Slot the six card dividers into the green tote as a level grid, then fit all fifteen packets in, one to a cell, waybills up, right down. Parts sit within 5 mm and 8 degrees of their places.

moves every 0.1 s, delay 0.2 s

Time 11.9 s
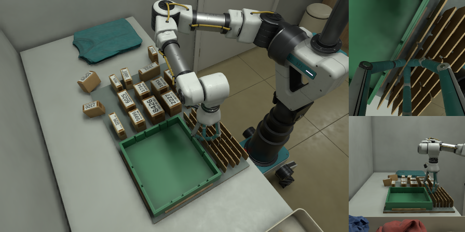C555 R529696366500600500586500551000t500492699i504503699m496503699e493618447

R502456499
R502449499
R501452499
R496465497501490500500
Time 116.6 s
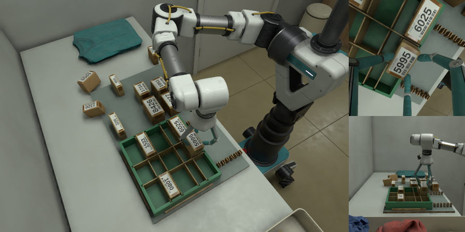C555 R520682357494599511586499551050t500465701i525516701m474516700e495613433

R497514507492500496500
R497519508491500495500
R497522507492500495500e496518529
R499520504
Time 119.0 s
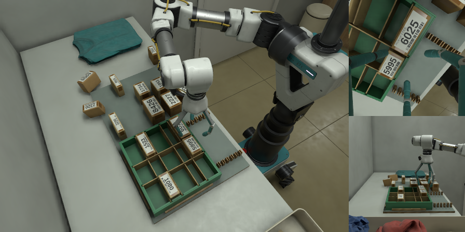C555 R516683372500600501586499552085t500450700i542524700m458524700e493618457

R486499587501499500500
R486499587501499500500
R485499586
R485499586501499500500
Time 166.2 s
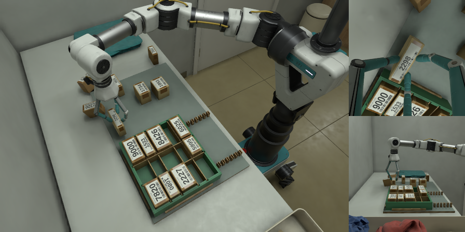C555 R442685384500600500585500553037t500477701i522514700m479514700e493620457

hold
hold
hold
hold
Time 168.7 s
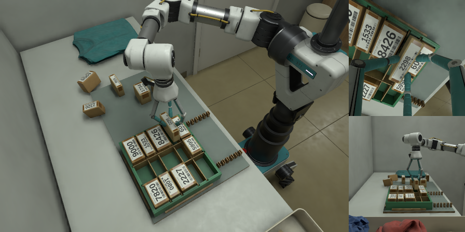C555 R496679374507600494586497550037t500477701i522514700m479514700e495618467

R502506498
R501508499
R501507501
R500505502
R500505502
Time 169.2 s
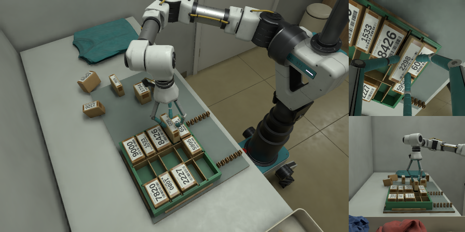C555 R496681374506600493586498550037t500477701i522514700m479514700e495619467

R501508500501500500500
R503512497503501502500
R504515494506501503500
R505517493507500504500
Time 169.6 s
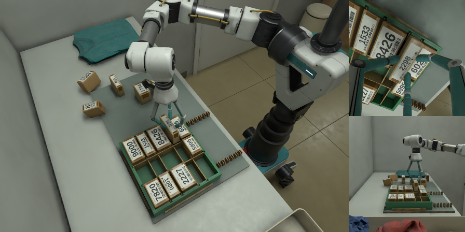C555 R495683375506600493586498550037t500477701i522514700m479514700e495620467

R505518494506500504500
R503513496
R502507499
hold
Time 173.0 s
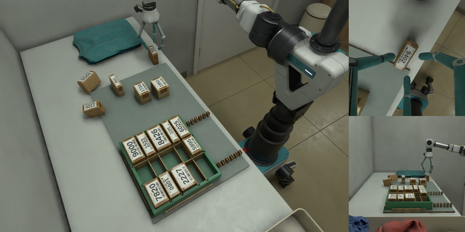C555 R471689497501600500590500544056t500466700i530517699m470517699e550633535

R502499499500500501500
hold
hold
hold
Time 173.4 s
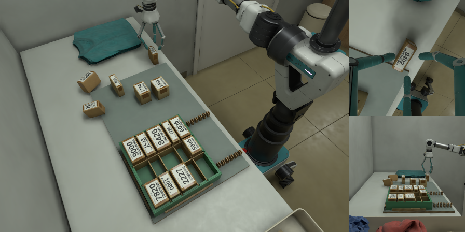C555 R471689498500600500590500544056t500466700i530517699m470517699e551634536

hold
R501507500
R501515500
R501519500
R501517499
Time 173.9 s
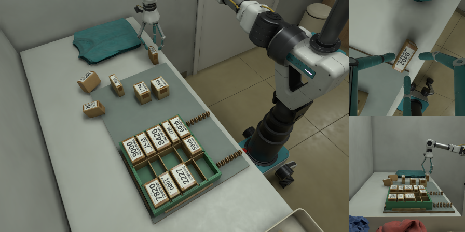C555 R471690498500600500590500544056t500466700i530517699m470517699e551634536

hold
R502505500
hold
hold
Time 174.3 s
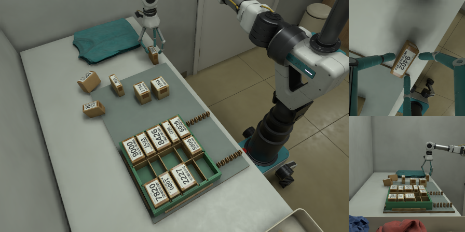C555 R471696498500600500590500544056t500466700i530517699m470517699e552634536

hold
R501498499t500514500i492495500m508495500
hold
hold
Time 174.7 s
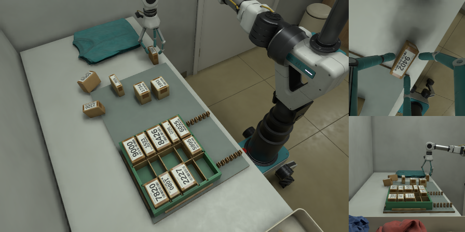C555 R471696498500600500590500544052t500469700i528516699m472517699e552634536

Rt500510499i494496500m505496500
Rt500514497i492493499m508493499
Rt500517496i489491498m511491498
Rt500519495i488488497m513487497
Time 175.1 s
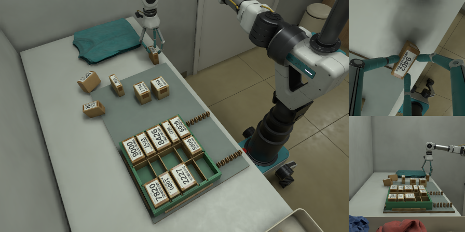C555 R471696498500600500590500544041t500477701i524515700m476515700e552634536

Rt500521494i486485496m514485496
Rt500522492i486483494m515482494
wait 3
R502488499
R501475499
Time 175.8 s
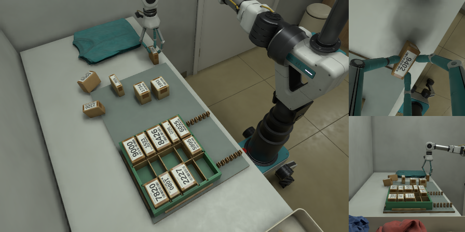C555 R471696498500600500590500544037t500478700i521514700m478514700e552634536

R501455499
R502443499
R502443499
R502452499
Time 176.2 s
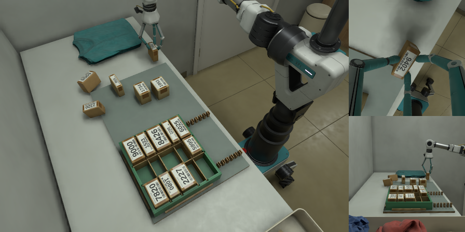C555 R471688498500600500590500544037t500478700i521514700m478514700e551634536

R502469500
hold
hold
hold
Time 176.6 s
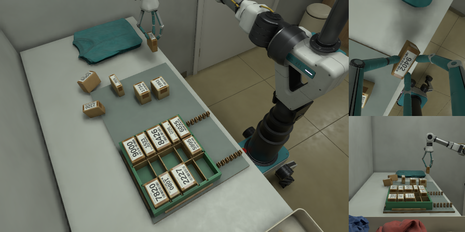C555 R471674498500600500590500544037t500478700i521514700m478514700e548632534

hold
R503490492
R506482482
R510476463501500500500
R514476445502499500500
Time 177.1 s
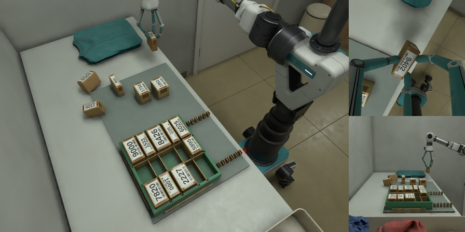C555 R471673498500600500590500544037t500478700i521514700m478514700e547632534

R518482429
R520490420502499500500
R522495416502499500500
R523498414502498500500e460489473
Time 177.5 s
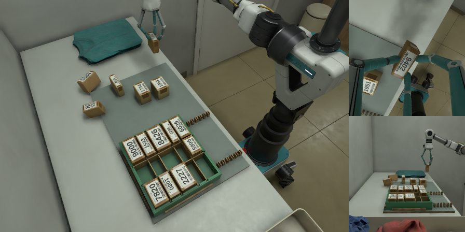C555 R475666483499600502590500544037t500478700i521514700m478514700e540630531

R523499414e457487468
R524499414501498500500e455485462
R523499414501499500500e453485454
R523499414502499500500e453485449
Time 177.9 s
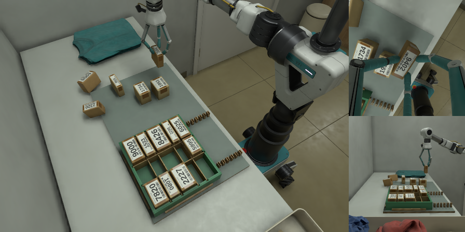C555 R482665456499600504589499546037t500478700i521514700m478514700e528626522

R523498414502499500500e454484443
R524498414e457482437
R524498414501498500500e462477434
R523499414501498500500e467473429
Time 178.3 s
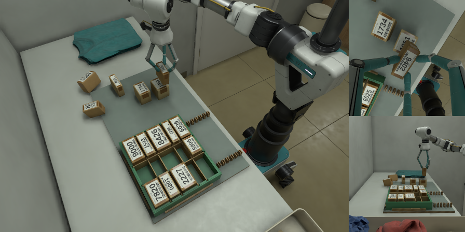C555 R489665429499600507588498547037t500478700i521514700m478514700e512621505

R522499414501498500500e473469426
R523499414502499500500e478472423
R523499414502499500500
R523499414
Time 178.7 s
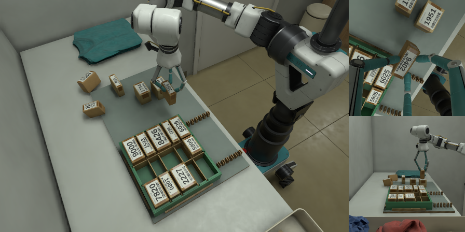C555 R496665402499600509587497548037t500478700i521514700m478514700e500612481

R523499414501498501500
R522499417
R520502427501498501500
R517506440
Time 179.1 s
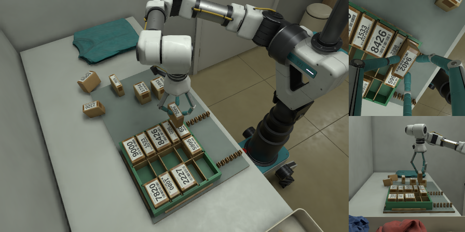C555 R503665374499599512587495549037t500478700i521514700m478514700e495606453

R512518460
R507529477e500510480
R504532490e497514494
R502528497e497512499
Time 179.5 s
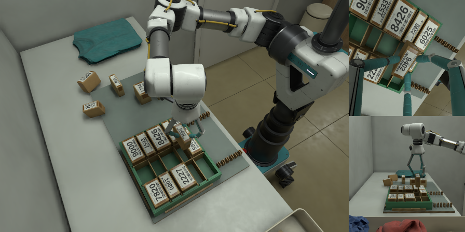C555 R508667353498599513586495551037t500478700i521514700m478514700e497605431

R501517499
hold
hold
hold
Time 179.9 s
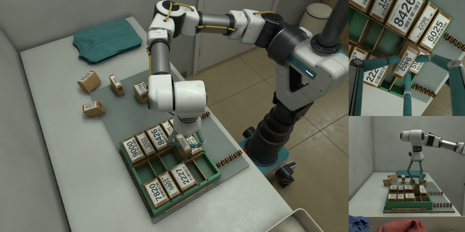C555 R509677351498599513586495551037t500478700i521514700m478514700e496609429

hold
hold
R502504500
R503510499
R503510498
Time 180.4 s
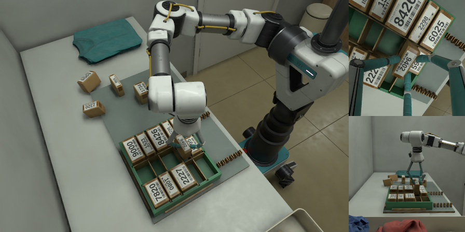C555 R509678351498599512586496551037t500478700i521514700m478514700e496609430

R503507497
R503506497
R502508499499500500500
R500511503496500498500
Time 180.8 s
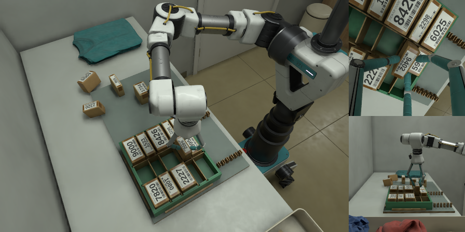C555 R509681351498599512586495551037t500478700i521514700m478514700e496610429

R497514507492500496500
R496515509491500495500
R497516508492500496500
R499513504
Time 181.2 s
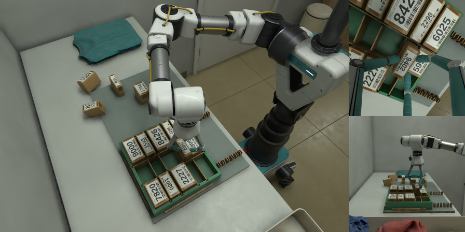C555 R509684351499600509586496551037t500478700i521514700m478514700e495613432

R501511502
R501506500
hold
hold
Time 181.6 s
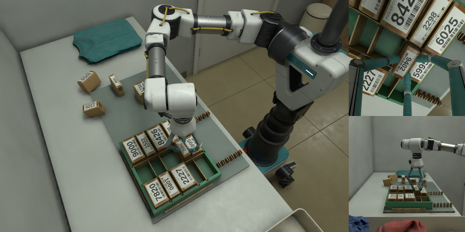C555 R508689352503600502586496551037t500478700i521514700m478514700e493617439

hold
Rt500502499i500498499m500498499
R502498500t500501500i500499500m500499500
R502496500t500501500i501500500m499500500
R502494500t500501500i501500500m499500500
R501491499t500500499i501500500m499500500
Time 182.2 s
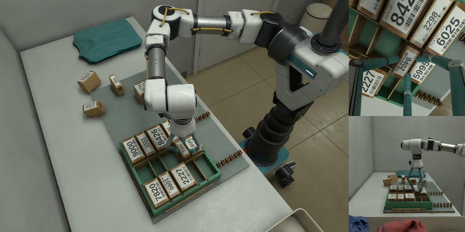C555 R508690352503600502586496551039t500476700i522515700m478515700e493618439

R501489499t500498500i502501500m498501500
R501483499t500494500i505502500m495502500
R501478500t500490499i508503499m492503499
R501477500t500492499i505501499m495501499
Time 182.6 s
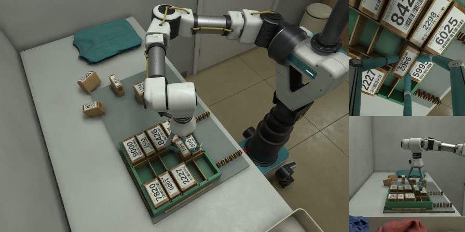C555 R508688352503600502586496551042t500474700i523516700m476516701e493617439

R502480500t500497499
R502486500
Rt500501500
hold
